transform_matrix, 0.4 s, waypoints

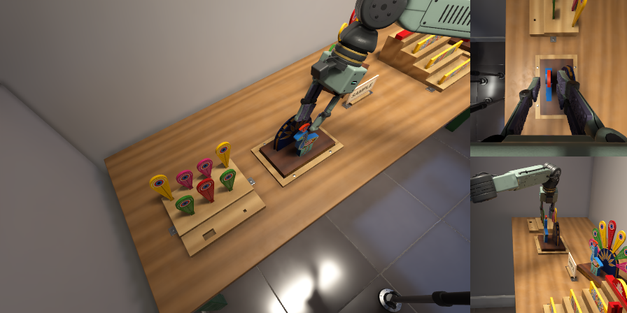R 700 -82 174, 11 41 -91, 97 -25 0, 30. Base. Camera 541 300 602, 44 -35 -83, -72 -68 -9
matrix: 0.229 0.968 0.106 0.700 0.876 -0.252 0.410 -0.082 0.424 -0.001 -0.906 0.174; gripper: 0.030
base: 0.000 0.000 0.000

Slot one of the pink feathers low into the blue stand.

matrix: 0.226 0.969 0.095 0.720 0.900 -0.245 0.361 -0.054 0.373 0.004 -0.928 0.198; gripper: 0.034
